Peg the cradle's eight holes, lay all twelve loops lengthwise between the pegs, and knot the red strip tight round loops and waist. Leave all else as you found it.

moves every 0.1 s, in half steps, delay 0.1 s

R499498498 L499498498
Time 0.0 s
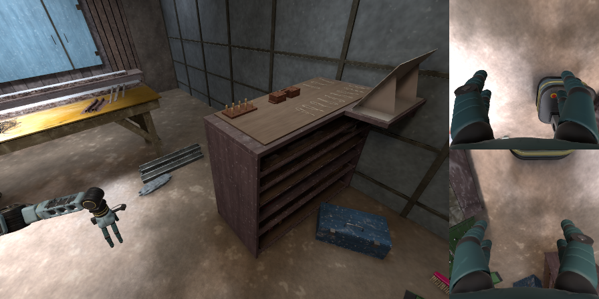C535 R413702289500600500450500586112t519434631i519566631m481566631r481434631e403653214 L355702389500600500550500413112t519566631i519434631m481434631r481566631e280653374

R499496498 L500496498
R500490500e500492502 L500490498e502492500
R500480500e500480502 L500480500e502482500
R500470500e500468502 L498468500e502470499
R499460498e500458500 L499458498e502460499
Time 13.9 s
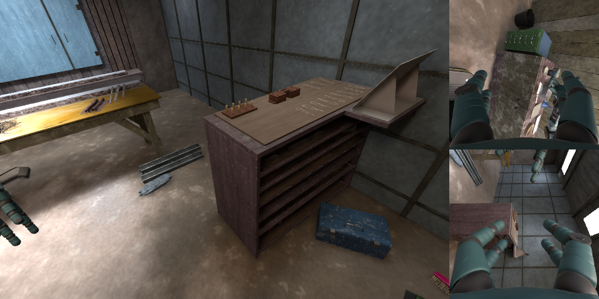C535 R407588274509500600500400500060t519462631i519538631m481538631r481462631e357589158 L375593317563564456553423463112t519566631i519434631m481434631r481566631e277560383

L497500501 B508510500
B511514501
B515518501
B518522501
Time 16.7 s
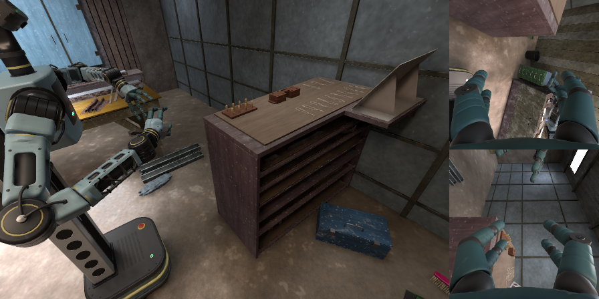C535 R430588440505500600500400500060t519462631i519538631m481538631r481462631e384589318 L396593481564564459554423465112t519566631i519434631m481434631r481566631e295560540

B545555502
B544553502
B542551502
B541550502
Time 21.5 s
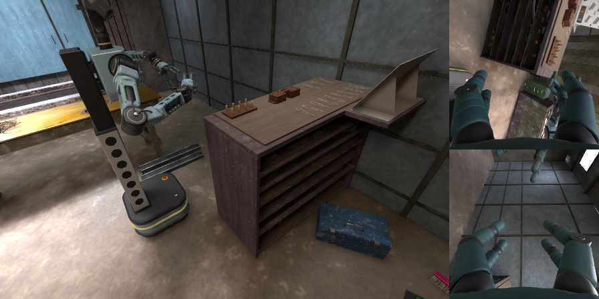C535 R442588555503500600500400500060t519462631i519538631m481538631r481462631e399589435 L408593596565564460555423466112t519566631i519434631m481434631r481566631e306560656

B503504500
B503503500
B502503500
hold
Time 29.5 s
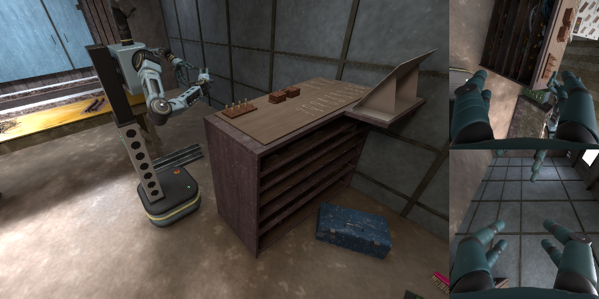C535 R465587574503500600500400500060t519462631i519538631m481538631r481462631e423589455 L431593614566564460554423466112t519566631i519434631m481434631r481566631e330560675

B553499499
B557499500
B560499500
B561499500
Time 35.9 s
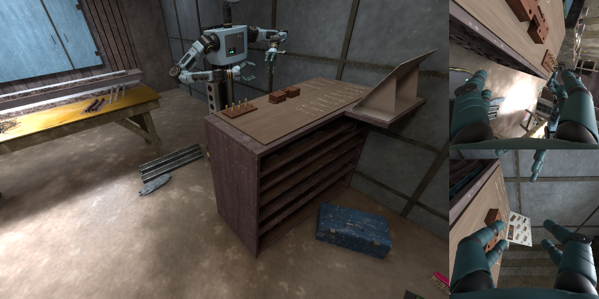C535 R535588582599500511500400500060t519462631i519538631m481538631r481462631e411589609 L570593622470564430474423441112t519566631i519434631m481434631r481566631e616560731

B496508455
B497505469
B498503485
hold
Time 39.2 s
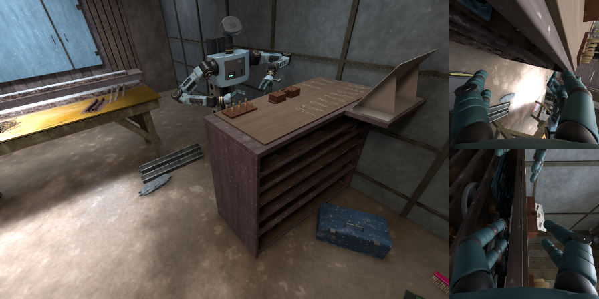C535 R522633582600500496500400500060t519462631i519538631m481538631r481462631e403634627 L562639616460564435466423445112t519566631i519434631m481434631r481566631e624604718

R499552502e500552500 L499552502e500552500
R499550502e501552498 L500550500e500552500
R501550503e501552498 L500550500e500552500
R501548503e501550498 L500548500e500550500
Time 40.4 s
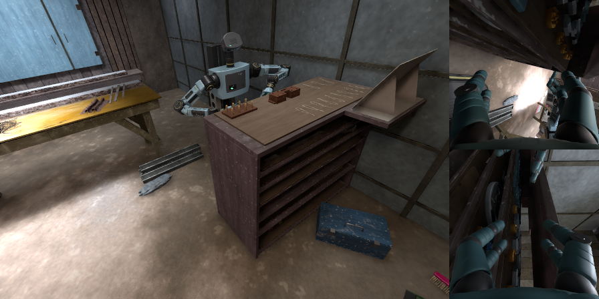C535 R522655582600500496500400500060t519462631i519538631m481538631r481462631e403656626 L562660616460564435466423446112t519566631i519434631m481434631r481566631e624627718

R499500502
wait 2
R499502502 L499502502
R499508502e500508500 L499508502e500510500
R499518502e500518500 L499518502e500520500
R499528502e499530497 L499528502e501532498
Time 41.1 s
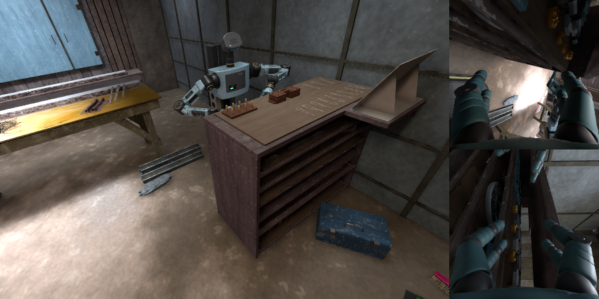C535 R522655582600500496500400500060t519462631i519538631m481538631r481462631e403657626 L562661616460564435466423445112t519566631i519434631m481434631r481566631e624627718

R499538502e499540497 L499538502e501540498
R499548502e500550500 L499548502e500550500
R499558502e503556502 L500558500e500554500
R500564500e504560505 L500564500e500556500
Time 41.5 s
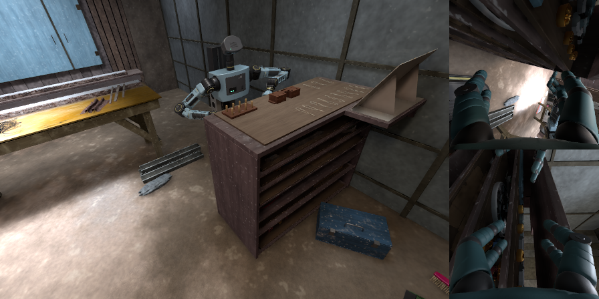C535 R522662582600500496500400500060t519462631i519538631m481538631r481462631e403663626 L562667616460564435466423445112t519566631i519434631m481434631r481566631e624634718

R500558500e503556502 L499560502e500554500
R500552500e502552501 L499552502e500552500
R499550502e500550500 L499550502e500550500
R499552502e500550500 L499550502e500550500
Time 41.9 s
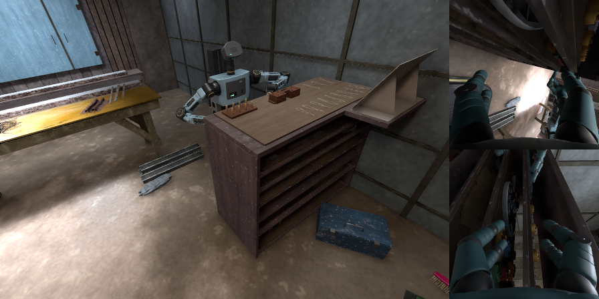C535 R522672582600500496500400500060t519462631i519538631m481538631r481462631e403673627 L562678616460564435466423445112t519566631i519434631m481434631r481566631e624644718

R499550502e500550500 L500550500e500550500
R499546502e498548499 L500546500e500550500
R499548502e500550500 L500548500e500550500
R499548502e500550500 L499548502e500550500
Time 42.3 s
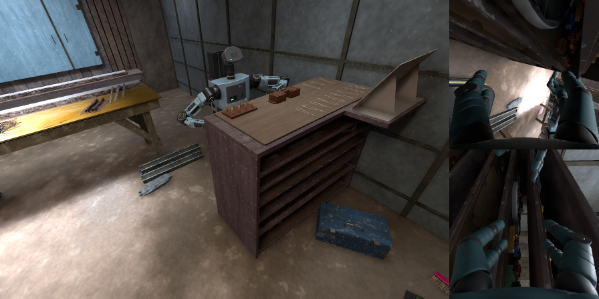C535 R522681582600500496500400500060t519462631i519538631m481538631r481462631e403682627 L562686616460564435466423445112t519566631i519434631m481434631r481566631e624652718

R499548502e500550500 L499548502e500550500
R499550502e500550500 L499550502e500550500
R499550502e501550498 L499550502e500550500
R500552500e501552498 L499552502e500552500
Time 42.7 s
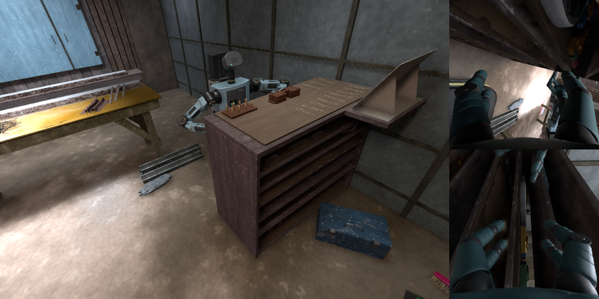C535 R522690582600500496500400500060t519462631i519538631m481538631r481462631e403691627 L562695616460564435466423445112t519566631i519434631m481434631r481566631e624661718

R500548500e499550497 L499548502e500552500
R500550500e501550498 L502550501e500552500
R501546503e500548500 L500546500e500548500
R501548503e500548500 L500548500e500548500
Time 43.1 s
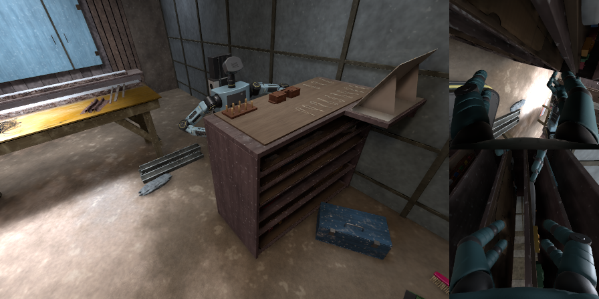C535 R522699582600500496500400500060t519462631i519538631m481538631r481462631e403699627 L562704616460564435466423445112t519566631i519434631m481434631r481566631e624670718

R499546502e500548500 L499548502e500548500
R499548502e498548499 L499548502e500548500
R499548502e498550499 L499548502e500550500
R499552502e500552500 L499550502e500552500
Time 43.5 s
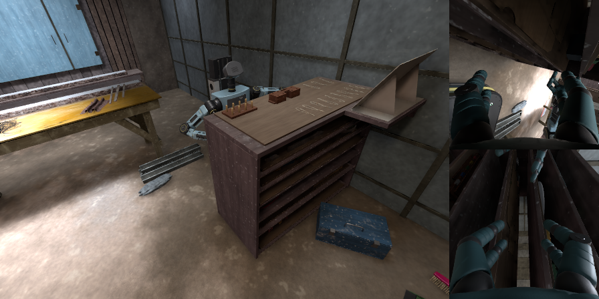C535 R522707582600500496500400500060t519462631i519538631m481538631r481462631e403708627 L562713616460564435466423445112t519566631i519434631m481434631r481566631e624679718

R500550500e500552500 L500550500e500552500
R500548500e501550498 L500548500e500550500
R500544500e499546497 L500544500e500548500
R499538502e496542495 L499538502e500544500
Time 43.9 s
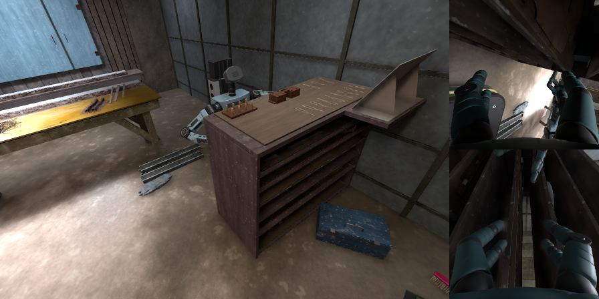C535 R522716582600500496500400500060t519462631i519538631m481538631r481462631e403717627 L562722616460564435466423445112t519566631i519434631m481434631r481566631e624687718

R499528502e496534495 L499528502e500538500
R499516502e498522496 L499518502
hold
hold
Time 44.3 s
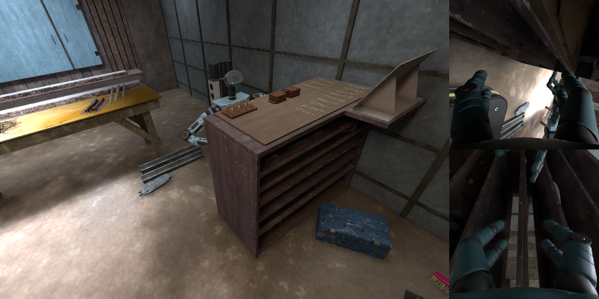C535 R522722582600500496500400500060t519462631i519538631m481538631r481462631e403723626 L562727616460564435466423445112t519566631i519434631m481434631r481566631e624694717

hold
R500502500
R500510500e500510500 L502508501e500508500
R500524500e500524500 L502524501e500522500
R500542500e502542501 L500544500e500540500
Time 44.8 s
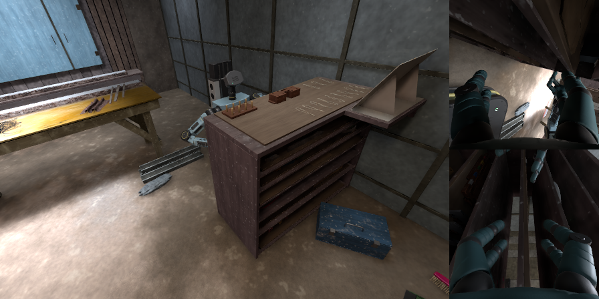C535 R522722582600500496500400500060t519462631i519538631m481538631r481462631e403724626 L562728616460564435466423445112t519566631i519434631m481434631r481566631e624695718

R500556500e502554504 L500558500e500550500
R499560502e502558504 L499560502e500556500
R499558502e501556503 L499556502e500556500
R499556502e500554500 L499554502e500554500
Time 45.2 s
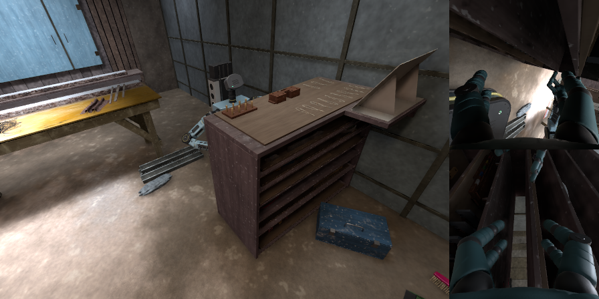C535 R522731582600500496500400500060t519462631i519538631m481538631r481462631e403732626 L562737616460564435466423445112t519566631i519434631m481434631r481566631e624703718

R500548500e498550496 L500546500e501552498
R500532500e497538493 L500532500e501542498
hold
hold
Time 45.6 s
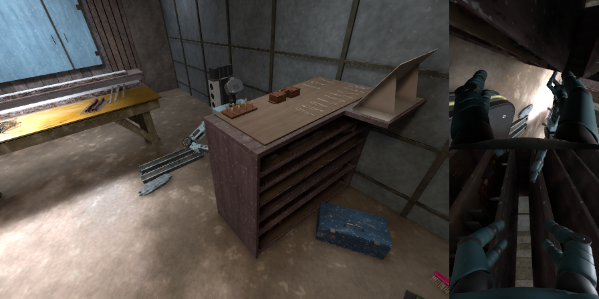C535 R522740582600500496500400500060t519462631i519538631m481538631r481462631e403741626 L562745616460564435466423445112t519566631i519434631m481434631r481566631e624712718

hold
hold
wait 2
R499504502 L499504502
R499518502e500518500 L499518502e500518500
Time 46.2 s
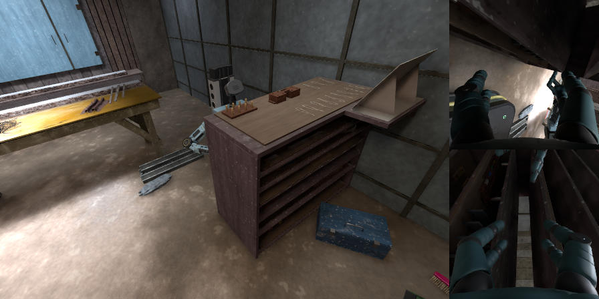C535 R522740582600500496500400500060t519462631i519538631m481538631r481462631e403742626 L562746616460564435466423445112t519566631i519434631m481434631r481566631e624713717

R499534502e500534500 L499534502e500534500
R500542500e499544497 L500542500e500546500
R500536500e499538497 L500536500e500540500
Re499524497 L500522500
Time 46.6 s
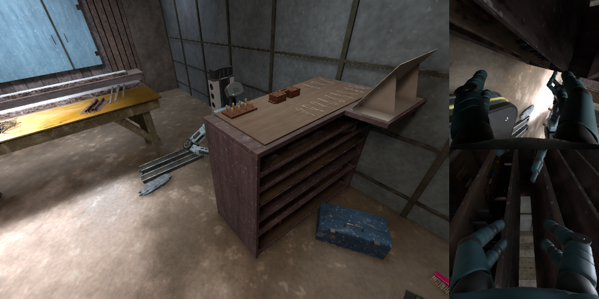C535 R522746582600500496500400500060t519462631i519538631m481538631r481462631e403746626 L562751616460564435466423445112t519566631i519434631m481434631r481566631e624717718

hold
hold
hold
R475492484500508500500t500506500i500494500m500494500r500506500
R450484467500518500500t500512500i500488500m500488500r500512500
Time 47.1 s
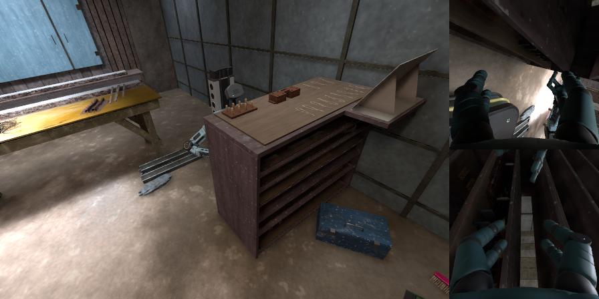C535 R522748582600500496500400500060t519462631i519538631m481538631r481462631e403749626 L562753616460564435466423445112t519566631i519434631m481434631r481566631e624720717

R431476455500524500500t500512500i500488500m500488500r500512500
R429474451500526500500t500512500i500488500m500488500r500512500e482486553
R430476450500526500500t500503500i500497499m500497499r500503499e487486546
R431478448500526500500t500509498i500486496m500486496r500514496e489488543
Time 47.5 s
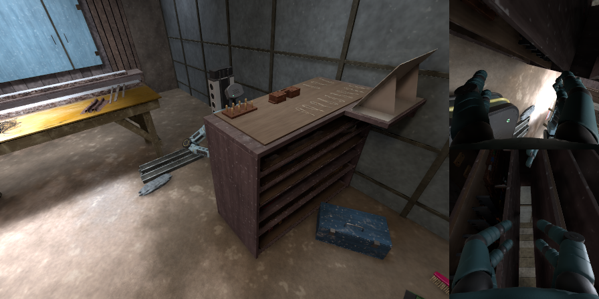C535 R512744575599500485500400500035t519475631i519526632m481526631r481474631e400748634 L562753616460564435466423446112t519566631i519434631m481434631r481566631e624720717

R434482447500526500500t500505500i500494500m500495500r500505500e494494539
R437488447500528500500e498498537
R440494446498530499500t500504499i500494499m500495499r500505499e499500531
R442498446498530499500t500515494i500477490m500477490r500523490
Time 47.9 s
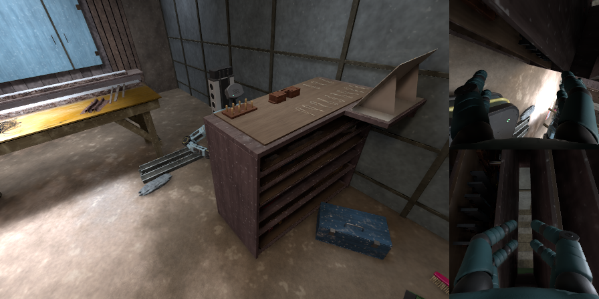C535 R500741565595501470501400500020t519482631i519518631m481518630r481481630e398746640 L562753616460564435466423445112t519566631i519434631m481434631r481566631e624720717

R449498443498530499500t500499500i500501500m500500501r500500501
R459498442500530500500t500495502
R475498443501530498500m500511504r500489504
R488500442500532500500i500506502
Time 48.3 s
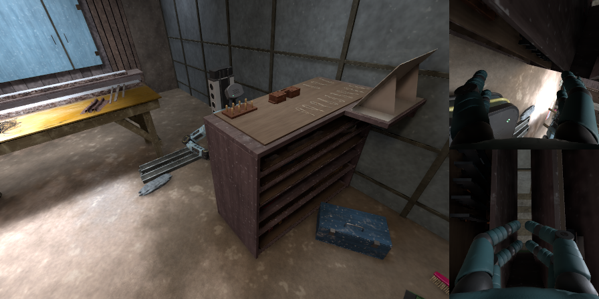C535 R491741555588500453500400500011t519485630i519512629m481512630r481487630e398746643 L562753616460564435466423445112t519566631i519434631m481434631r481566631e624721717

R501500441500534500500
R509500439500534500500
R519498434500534500500e482420400
R526498427498532499500e498420382
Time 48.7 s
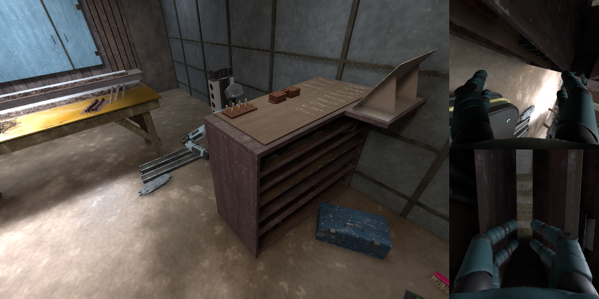C535 R490741544578500437500400500019t519482631i519517631m481518631r481482631e395739635 L562753616460564435466423445112t519566631i519434631m481434631r481566631e624721717

R535500420500532500500e516430372
R540500416500530500500e534430367
R546502415502526501500e553398356
R546502411501522503500e583356351
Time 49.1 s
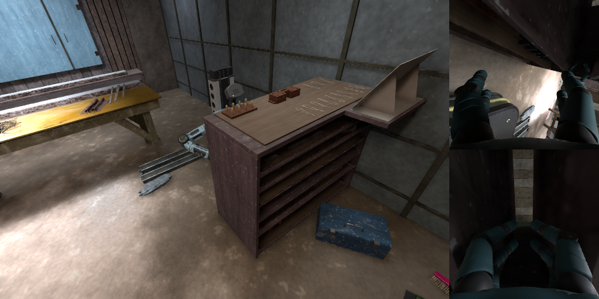C535 R495741530565500424499400500019t519482631i519518631m481518631r481482631e397727614 L562753616460564435466424445112t519566631i519434631m481434631r481566631e624720717

R550498409499516502500e611342360
R553496408499512502500
R559496410500508500500
R560496415500508500500
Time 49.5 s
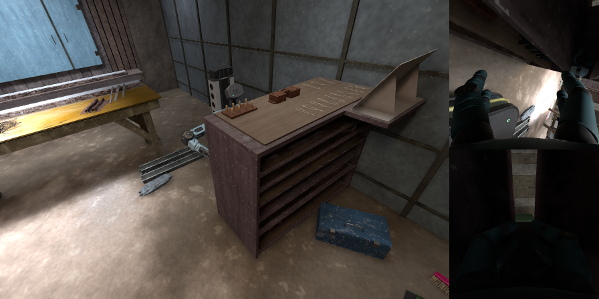C535 R503741514557500418500400500019t519482631i519518631m481518631r481482631e413703590 L562753616460564435466424445112t519566631i519434631m481434631r481566631e624721717

R544498443e586466456
R525498473e547482478
hold
hold
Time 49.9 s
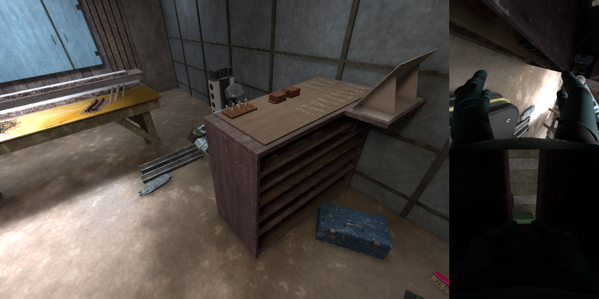C535 R511741502554499416500400500019t519482631i519518631m481518631r481482631e428696581 L562753616460564435466423445112t519566631i519434631m481434631r481566631e624720717

hold
R478500531500498500500
R458500561500496500500
R441498586500494500500
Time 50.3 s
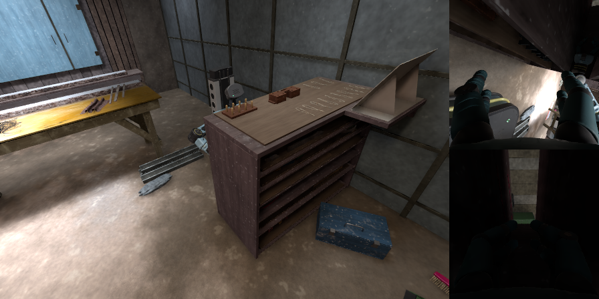C535 R510741503554500416500400500019t519482631i519518631m481518631r481482631e428696582 L562753616460564435466423445112t519566631i519434631m481434631r481566631e624720718

R441498590500492500500
R448502590502490501500e372644612
R459502588501486498500e392688637
R462498587499480497500e423676648
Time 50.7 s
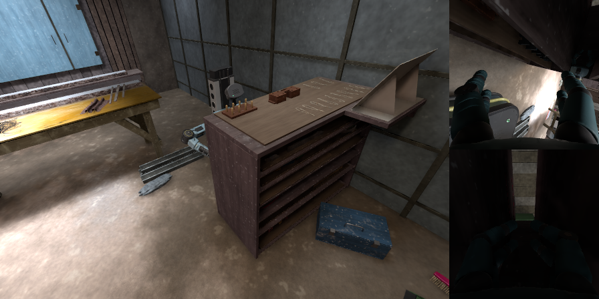C535 R500741518557501418501400499019t519482631i519518631m481518631r481482631e407707595 L562753616460564435466423446112t519566631i519434631m481434631r481566631e624720718

R458494587497476498500e446622649
R455494588496472499500
R459496588497470501500
R468498582497468501500
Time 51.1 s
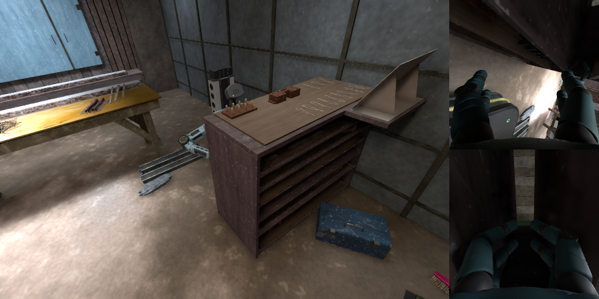C535 R494741533567501426500400499019t519482631i519518631m481518631r481482631e396732619 L562753616460564435466423446112t519566631i519434631m481434631r481566631e624720718

R474498576497466501500
R482498572498464499500e519558589
R486498569500462500500e525558576
R491500551500470500500e524546551
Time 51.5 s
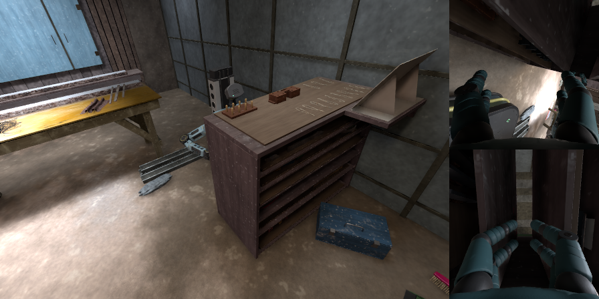C535 R489741547580500440500400500019t519482631i519518631m481518631r481482631e395740638 L562753616460564435466423445112t519566631i519434631m481434631r481566631e624720717

R495500530
R498500511
hold
hold
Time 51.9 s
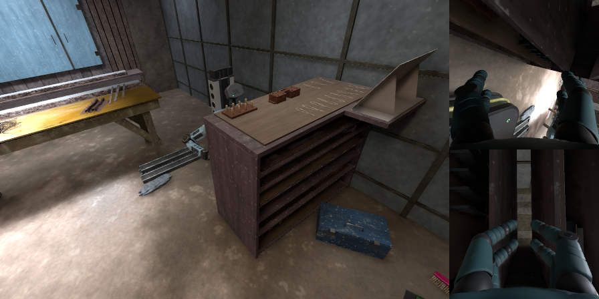C535 R488741554587500451500400500019t519482631i519518631m481518631r481482631e398746645 L562753616460564435466423445112t519566631i519434631m481434631r481566631e624720717

Re504508501
Re519530508
Re538556515
Re558574521
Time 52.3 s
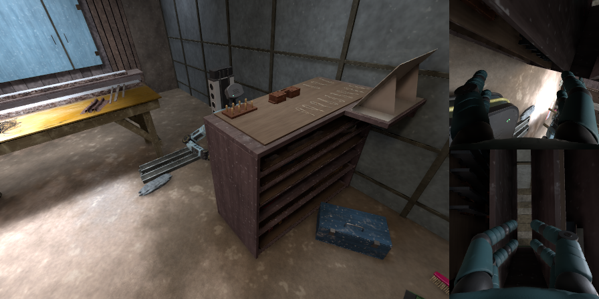C535 R488741554587500451500400500019t519482631i519518631m481518631r481482631e399747645 L562753616460564435466423445112t519566631i519434631m481434631r481566631e624720717

Re573582519
Re587584516
Re573566509
hold
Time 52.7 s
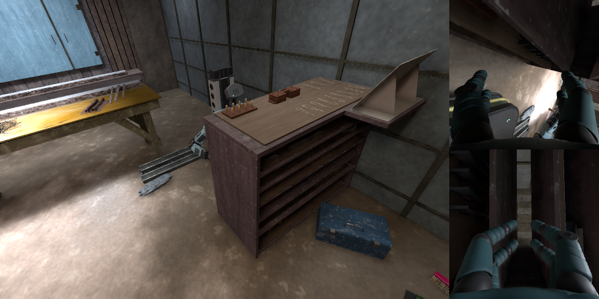C535 R488741554587500451500400500019t519482631i519518631m481518631r481482631e411761649 L562753616460564435466423445112t519566631i519434631m481434631r481566631e624720717

hold
hold
R499498497500502500500
R503500481500510500500
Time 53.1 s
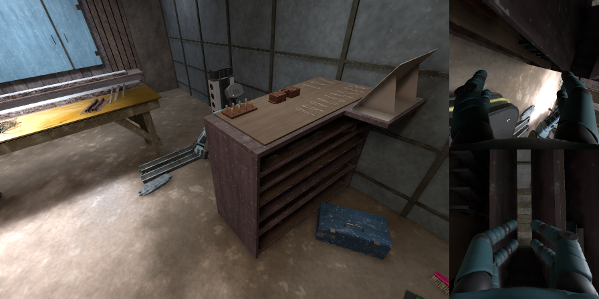C535 R488741554587500451500400500019t519482631i519518631m481518631r481482631e416766649 L562753616460564435466423445112t519566631i519434631m481434631r481566631e624720717

R509500461500522500500
R513500447500530500500
R515498440500534500500
R519498438500532500500
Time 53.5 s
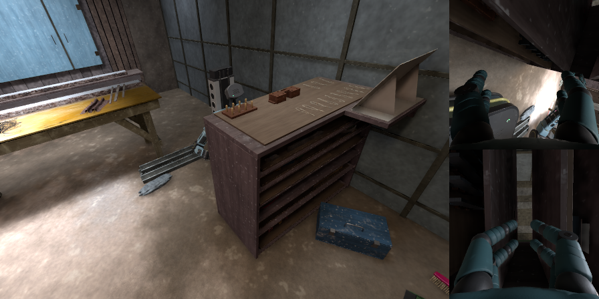C535 R489741548582500442500400499019t519482631i519518631m481518631r481482631e416765646 L562753616460564435466423445112t519566631i519434631m481434631r481566631e624720717

R523496432498532499500e547532454
R529496426498530499500e583550449
R534498419500530500500
R539498415500528500500
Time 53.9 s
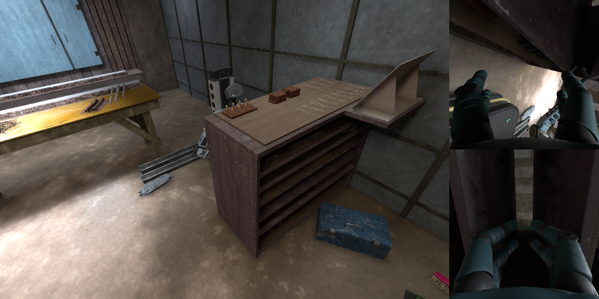C535 R493741536569500428500400500019t519482631i519518631m481518631r481482631e422769638 L562753616460564435466423445112t519566631i519434631m481434631r481566631e624720717

R544498414500524500500
R548498412500516500500
R551498411500510500500
R552498410502508501500
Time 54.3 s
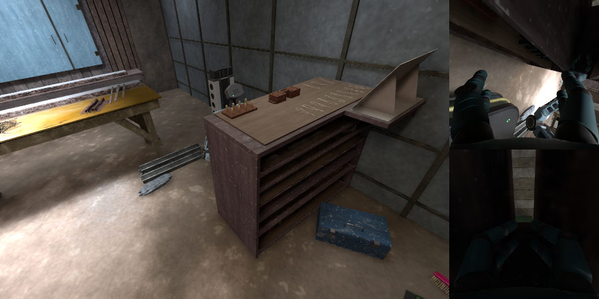C535 R500741520559500419500400500019t519482631i519518631m481518631r481482631e440776627 L562753616460564435466424445112t519566631i519434631m481434631r481566631e624720717

R552498410
R553498408500506500500
R549498415500506500500
R534498441
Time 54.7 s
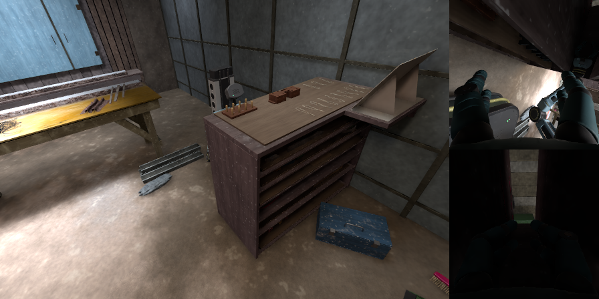C535 R509741504556500417500400500019t519482631i519518631m481518631r481482631e451773613 L562753616460564435466423445112t519566631i519434631m481434631r481566631e624720717

R517498470
hold
hold
hold
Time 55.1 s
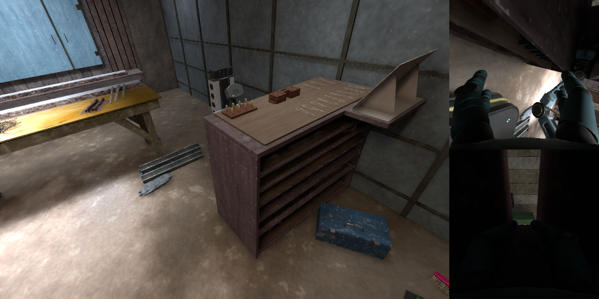C535 R513741496554500416500400500019t519482631i519518631m481518631r481482631e456771607 L562753616460564435466423445112t519566631i519434631m481434631r481566631e624720718

R514500478
R531500453
R543500435
R545498431
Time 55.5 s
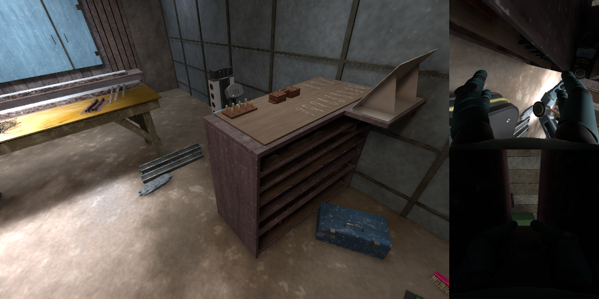C535 R516741493554500416500400500019t519482631i519518631m481518631r481482631e458769604 L562753616460564435466423445112t519566631i519434631m481434631r481566631e624720718

R542498432
R542498432
R501496498
R502496497498500499500
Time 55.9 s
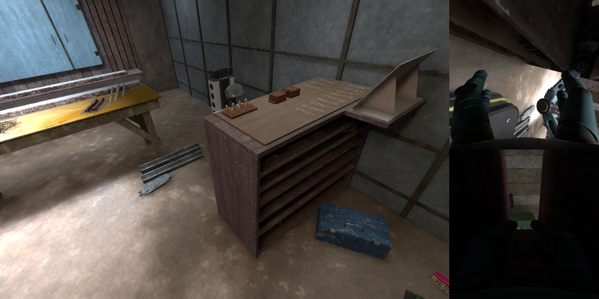C535 R520741487554500416500400500019t519482631i519518631m481518631r481482631e461765599 L562753616460564435466423445112t519566631i519434631m481434631r481566631e624720718

R501496498
hold
hold
Re487496494
